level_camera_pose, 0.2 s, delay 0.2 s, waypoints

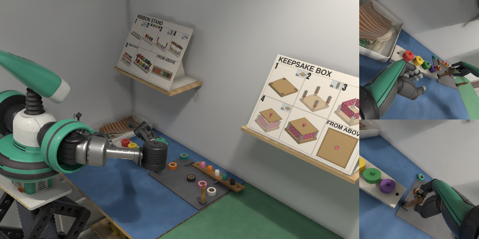R -100 1062 1615, -2 100 2, 70 0 71, 12, tips 15 33 124, 25 60 125, 6 60 125, -10 42 56, -22 42 51. L -364 1075 1731, 71 24 -66, -61 -26 -75, 22, tips 15 -28 124, 21 -66 126, 4 -66 125, -13 -66 122, -27 -68 109. Base. Camera 1165, 0 47 88, 100 -1 0
R475765654498600502570500571012t500500500i500500500m500500500r500500500l500500500 L409769683571524434439474425022t500500500i500500500m500500500r500500500l500500500 B500500500

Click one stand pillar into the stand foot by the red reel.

R475763654498600502570500571000t503531487i496483493m499485492l501499501 Li500500499m500499500
